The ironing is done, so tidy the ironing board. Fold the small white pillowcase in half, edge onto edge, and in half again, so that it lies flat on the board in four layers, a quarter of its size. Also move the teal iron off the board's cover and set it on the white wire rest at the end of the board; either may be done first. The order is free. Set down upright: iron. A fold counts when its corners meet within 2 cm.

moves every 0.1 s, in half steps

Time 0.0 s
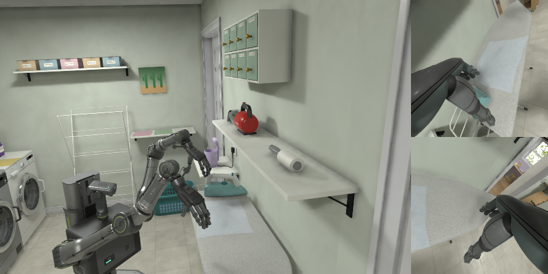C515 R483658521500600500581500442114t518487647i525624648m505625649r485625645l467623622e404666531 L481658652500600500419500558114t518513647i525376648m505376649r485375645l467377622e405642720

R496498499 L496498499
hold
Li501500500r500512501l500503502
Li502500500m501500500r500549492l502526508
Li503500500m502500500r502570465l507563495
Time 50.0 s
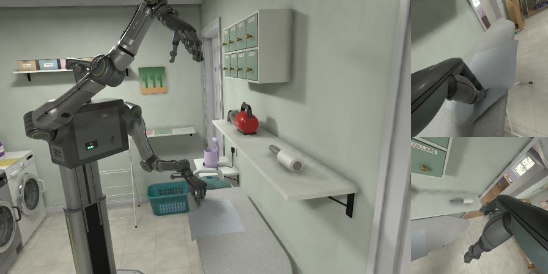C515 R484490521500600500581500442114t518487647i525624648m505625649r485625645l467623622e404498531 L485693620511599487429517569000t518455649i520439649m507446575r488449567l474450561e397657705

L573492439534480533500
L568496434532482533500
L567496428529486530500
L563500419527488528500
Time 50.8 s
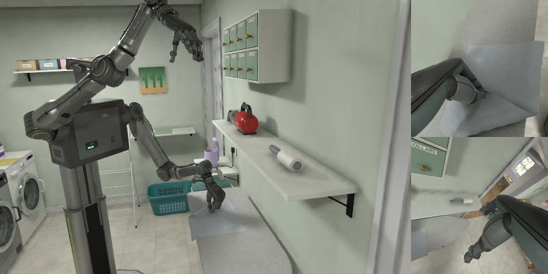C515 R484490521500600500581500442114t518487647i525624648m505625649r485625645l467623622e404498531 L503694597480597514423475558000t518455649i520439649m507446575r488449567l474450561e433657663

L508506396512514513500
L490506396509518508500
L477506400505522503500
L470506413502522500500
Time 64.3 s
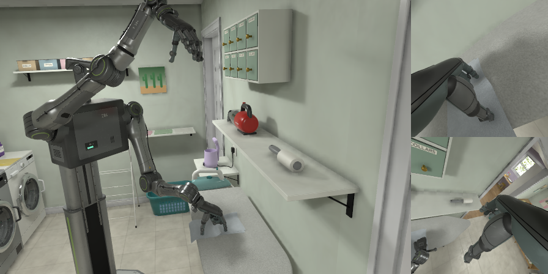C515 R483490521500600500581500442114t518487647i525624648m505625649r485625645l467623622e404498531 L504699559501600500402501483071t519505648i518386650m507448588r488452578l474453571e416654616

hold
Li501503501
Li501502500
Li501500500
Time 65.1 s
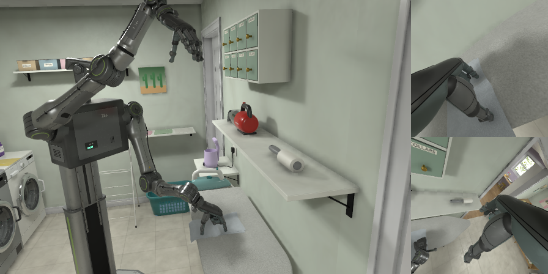C515 R483490521500600500581500442114t518487647i525624648m505625649r485625645l467623622e404498531 L503699559501600500402501483071t518505648i518385650m507448588r488452578l474453571e416654616

hold
Lt500502501
Lt500504501i501498499
Lt500504500
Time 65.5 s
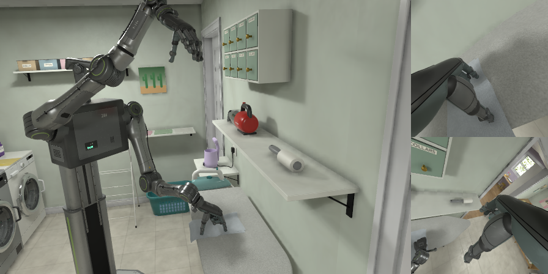C515 R483490521500600500581500442114t518487647i525624648m505625649r485625645l467623622e404498531 L504699559501600500402501483074t518508648i518385650m507448588r488452578l474453571e416654616

Li500497499
Lt500503499
Lt500503499i500499500
Li500501500
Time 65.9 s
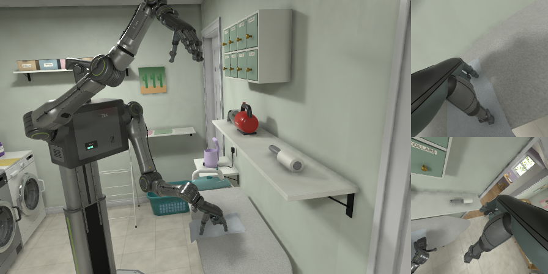C515 R483490521500600500581500442114t518487647i525624648m505625649r485625645l467623622e404498531 L504699558500600500402500483077t517510647i518384650m507448588r488452578l474453571e416654616

hold
Lt501501500i500502501
Li500503501
Li500504501
Lt500499500
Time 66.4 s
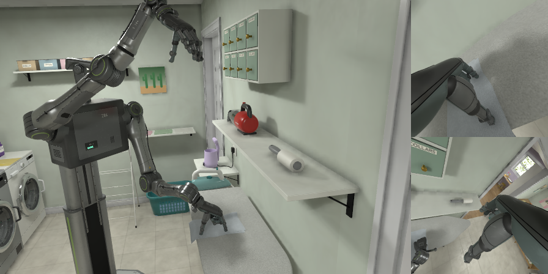C515 R483490521500600500581500442114t518487647i525624648m505625649r485625645l467623622e404498531 L504699558501600500401501483078t518512647i518385650m507448588r488452578l474453571e416654616

hold
Lt500499501
hold
Lt500499501
hold
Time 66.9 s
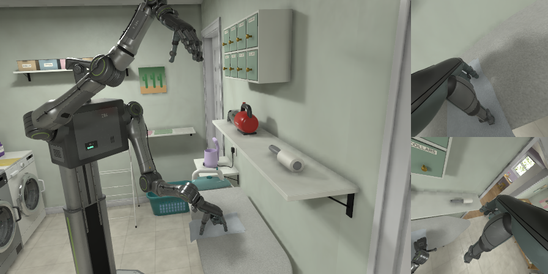C515 R483490521500600500581500442114t518487647i525624648m505625649r485625645l467623622e404498531 L504699559501600500401501483077t518511648i518385650m507448588r488452578l474453571e416654616

Li501504501
Lt500499500
hold
L496504499500502502500
L493504495500504502500t500499500
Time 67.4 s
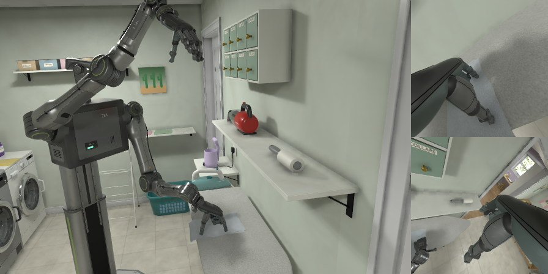C515 R483490521500600500581500442114t518487647i525624648m505625649r485625645l467623622e404498531 L504699559501600500402501483076t518510648i519385650m507448588r488452578l474453571e416654616

L491502492500508502500i500504501
L490502488500510502500
L490502488500510502500t500499500
L492504490500508502500t500499500
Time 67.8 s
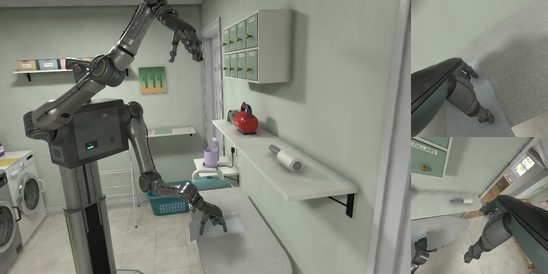C515 R483490522500600500581500442114t518487647i525624648m505625649r485625645l467623622e404498531 L503699558501600500401501486075t518509648i517386650m507448588r488452578l474453571e416654616

Lt501499500
Lt501499500i502502500
Lt501497500
hold
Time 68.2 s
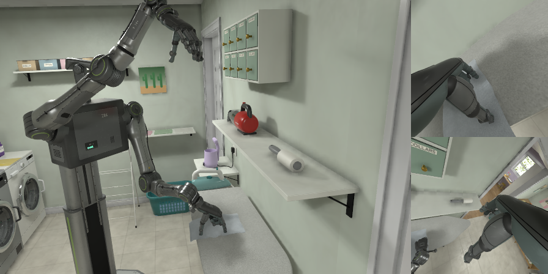C515 R483490521500600500581500442114t518487647i525624648m505625649r485625645l467623622e404498531 L503699557501600500401501489074t518508647i518386650m507448588r488452578l474453571e415654616

L496502499
Lt501499501i501503501
Li501504501
Li501505501
Lt502499500
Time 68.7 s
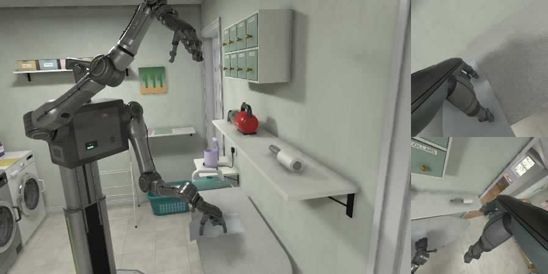C515 R483490521500600500581500442114t518487647i525624648m505625649r485625645l467623622e404498531 L503699556501600500401501489072t518507648i518387650m507448588r488452578l474453571e415654616

hold
Li501505501
hold
Li501506501
hold
Li501506501
hold
Lt500499500
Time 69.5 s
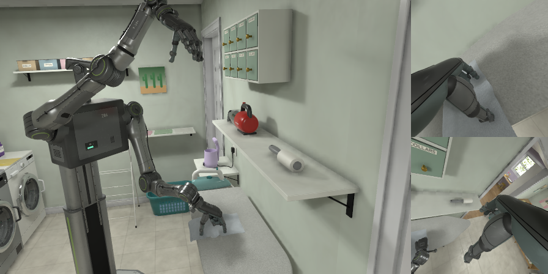C515 R483490521500600500581500442114t518487647i525624648m505625649r485625645l467623622e404498531 L503699556501600500401501489070t519506648i519389651m507448588r488452578l474453571e415654616

hold
hold
hold
hold
Li500505501
hold
Lt499500500
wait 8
Li500504501
hold
hold
Lt500502500i501503500
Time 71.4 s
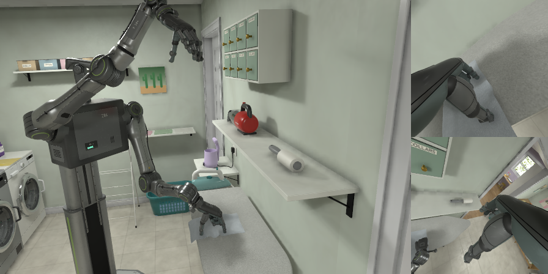C515 R483490521500600500581500442114t518487647i525624648m505625649r485625645l467623622e404498531 L503699556501600500401501489070t518506648i518389651m507448588r488452578l474453571e415654616

Lt500504500
Li501502500
hold
Lt500501500i500502501
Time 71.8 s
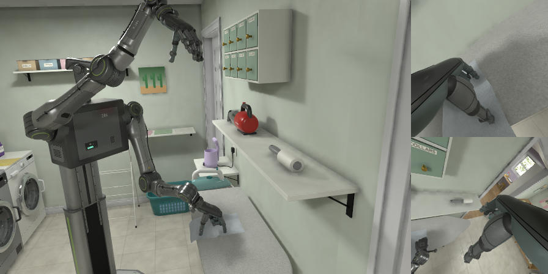C515 R483490521500600500581500442114t518487647i525624648m505625649r485625645l467623622e404498531 L503699556501600500401501489074t518510648i519389651m507448588r488452578l474453571e415654616

Li500503501
hold
hold
Li500502500
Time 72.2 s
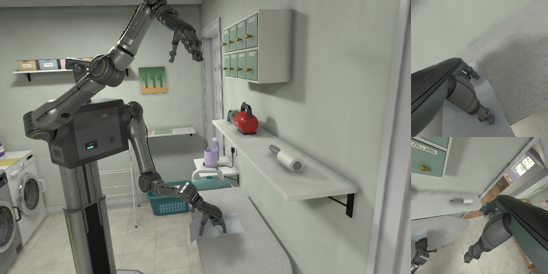C515 R483490521500600500581500442114t518487647i525624648m505625649r485625645l467623622e404498531 L503699556501600500401501489075t518510648i518389651m507448588r488452578l474453571e415654616

Li500501500
hold
L495498503500502502500t500496500i499500500
L495478505495506503500t500493500i500500499
L492458509492514500500t500490500i500503498
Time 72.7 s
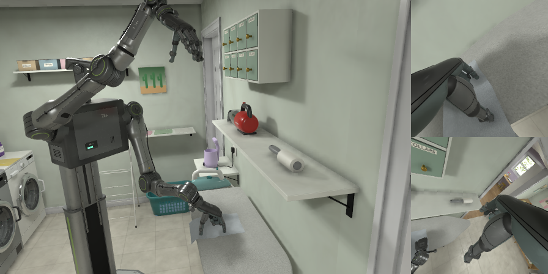C515 R483490521500600500581500442114t518487647i525624648m505625649r485625645l467623622e404498531 L503698556501600499401500490071t518506648i518388651m507448588r488452578l474453571e415654616

L486450518488524498500t500490500i500506499
L478454526489534494500t500489500i500508499
L470466537491542492500t500489500i500509500
L465474542494546491500t500489500i500504500
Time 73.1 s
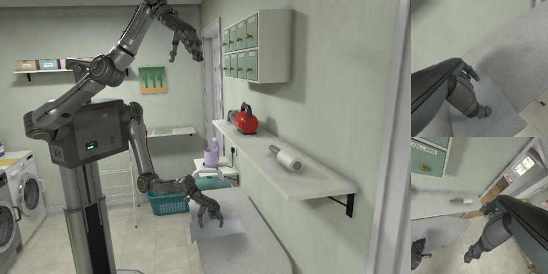C515 R483490521500600500581500442114t518487647i525624648m505625649r485625645l467623622e404498531 L500692559502600494400502505053t518493648i518398649m507448588r488452578l474453571e411658622

L462480546494550491500t500495500i500505500
L460484547494550489500t500496500i500504500
L458486547492550488500
L454490548492550488500t500501500i500501500
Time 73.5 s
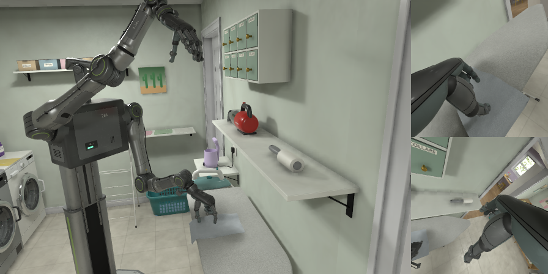C515 R484490521500600500581500442114t518487647i525624648m505625649r485625645l467623622e404498531 L494689567506599489406509534043t518486648i518403649m507448588r488452578l474453571e405663634

L449492549491548486500t500499500i500501500
L445494550489546482500t500494500i500506500m500501499r500500499l501500499
L439496553485540475500t500498500i500501500m500501500r500500501l501500500
L434500554481538472500i500499500
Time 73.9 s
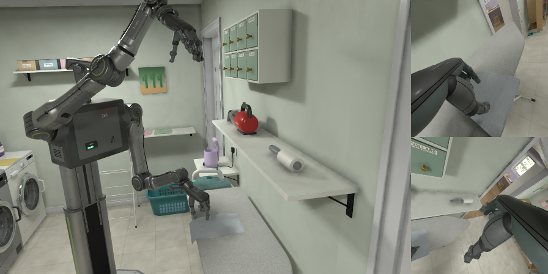C515 R484490521500600500581500442114t518487647i525624648m505625649r485625645l467623622e404498531 L486688574513597481419522555039t518483648i518406649m507449588r488452578l475453570e396666648

L430504555480536469500r500500501l500500501
L428506555480536467500
L426508555478534467500
L430508553478532467500
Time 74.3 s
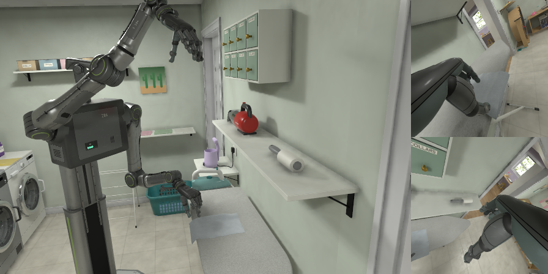C515 R483490522500600500581500442114t518487647i525624648m505625649r485625645l467623622e404498532 L476689582525591468436540566041t518485648i518404649m507449588r488452579l475453571e381667663

L438508547481528472500
L452506537486522479500
L471504525490514488500
hold
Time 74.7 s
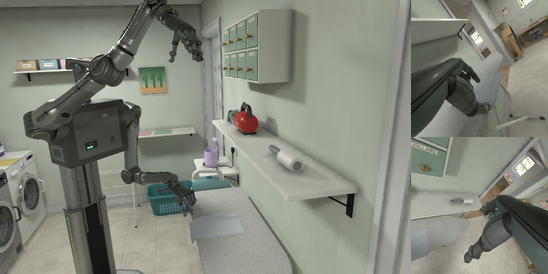C515 R483490522500600500581500442114t518487647i525624648m505625649r485625645l467623622e404498532 L469689587531585458449552569041t518485648i518404649m507449588r488452579l475453571e372665675

L493500503
hold
hold
hold
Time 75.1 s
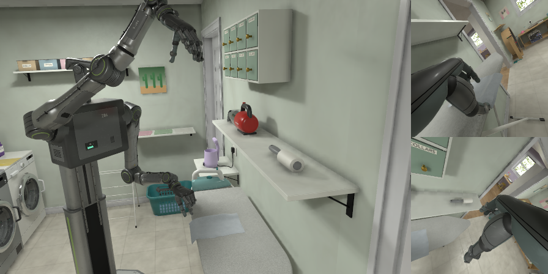C515 R484490521500600500581500442114t518487647i525624648m505625649r485625645l467623622e404498531 L469690587531585457450553569041t518485648i518404649m507449588r488452579l475453571e372665676

L496512501491500494500
L498526502484500489500
L497540504479500484500
L499542504479500484500
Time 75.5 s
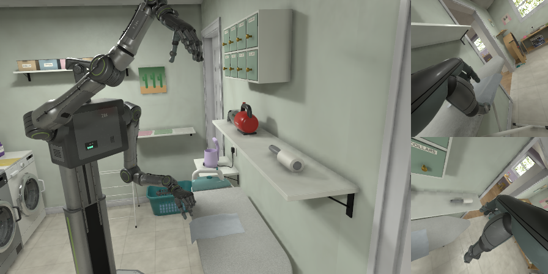C515 R483490521500600500581500442114t518487647i525624648m505625649r485625645l467623622e404498531 L469692587534581452453559565041t518485648i518404649m507449588r488452579l475453571e370665678

L501540506480498486500
L501538504482498488500
L501538504486498489500
L501540504
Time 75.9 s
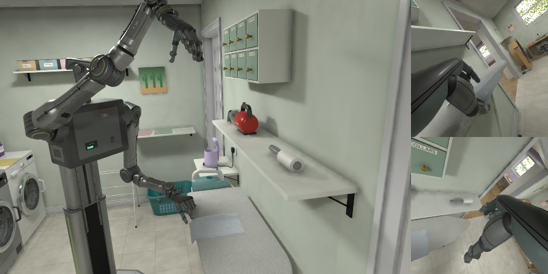C515 R483490521500600500581500442114t518487647i525624648m505625649r485625645l467623622e404498531 L470699587540572444458569558041t518485648i518404649m507449588r488452579l475453571e369664679

L499538504
L500528502
hold
hold
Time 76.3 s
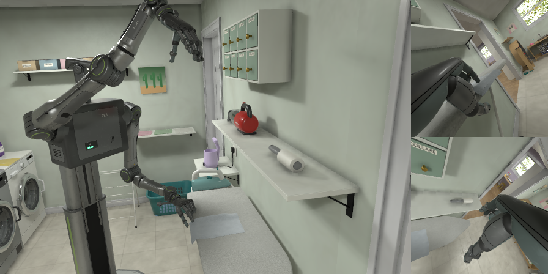C515 R484490521500600500581500442114t518487647i525624648m505625649r485625645l467623622e404498531 L470704588541571443458570557041t518485648i518404649m507449588r488452579l475453571e370665678

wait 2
L498498498t500499500i500501500
L499498496t500495500i500504500
L499498494i500505500
L499498494t500495500i500505500
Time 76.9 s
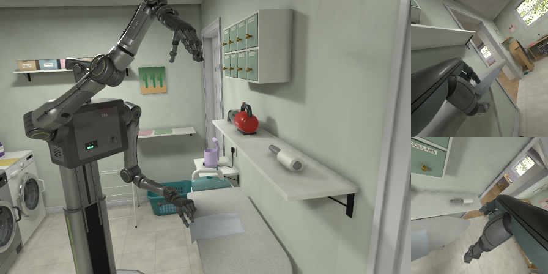C515 R483490521500600500581500442114t518487647i525624648m505625649r485625645l467623622e404498531 L470704587541571443458570557035t518481648i518408649m507449588r488452579l475453571e370665678

L499498494t500496500i500505500
L501498494t500496500i500505500
L501498494t500497500i500505500
L501498494t500496500i500505500
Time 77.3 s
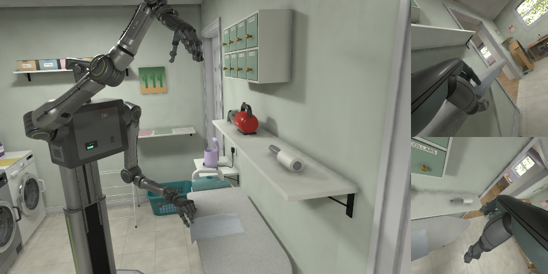C515 R483490521500600500581500442114t518487647i525624648m505625649r485625645l467623622e404498531 L471704586541571443458570557028t518477648i518413649m507449588r488452579l475453571e371665677

L499498494t500496500i500505500
L499496494t500496500i500505500
L499496494t500496500i500505500
L501494494t500496500i500505500
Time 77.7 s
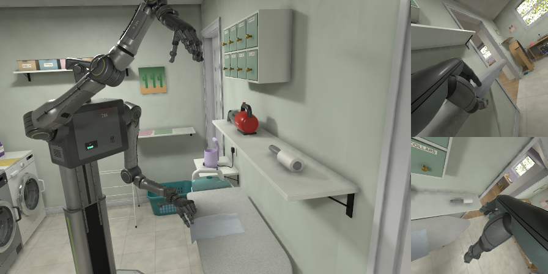C515 R483490521500600500581500442114t518487647i525624648m505625649r485625645l467623622e404498531 L471704585541571443458570557020t518472648i518419649m507449588r488452579l475453571e371665676

L501494496t500496500i500505500
L499492496t500496500i500505500
L498492498t500495500i500506500
L498492500t500495500i500506500
